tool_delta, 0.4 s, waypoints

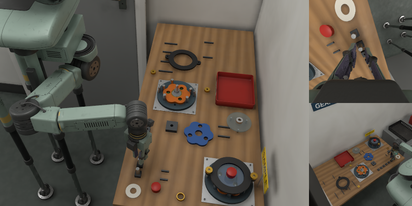R -57 1069 663, 0 100 0, -83 0 56, 24. Base. Camera 1140, 0 76 65, 100 0 0

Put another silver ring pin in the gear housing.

R500500521500500500500 B500500500
